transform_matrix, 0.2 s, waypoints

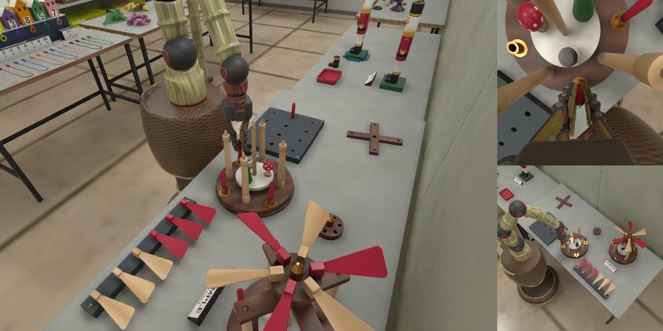R 370 -150 97, 0 0 -100, -71 -70 0, 12. Base. Camera 814 -846 726, -38 65 -66, 87 48 -3
matrix: 0.704 -0.710 0.000 0.370 -0.710 -0.704 -0.003 -0.150 0.002 0.002 -1.000 0.097; gripper: 0.012
base: 0.000 0.000 0.000

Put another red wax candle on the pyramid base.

matrix: 0.704 -0.710 -0.001 0.369 -0.710 -0.704 -0.003 -0.149 0.001 0.003 -1.000 0.084; gripper: 0.000
